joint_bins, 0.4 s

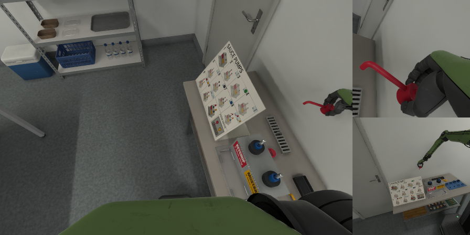R joints -55 106 80 -10 121, 454 -621 315, 9 -11 -99, 91 -39 13, 28, tips 15 25 124, 23 68 125, 6 68 125, -10 43 56. Torso joints 916. Base. Camera 115 -3 875, 50 -2 -87, -4 -100 0

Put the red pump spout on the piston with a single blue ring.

137 118 153 103 102 35 128 128 128 128 128 128 128 128 128 128 128 128 128 128 128 128
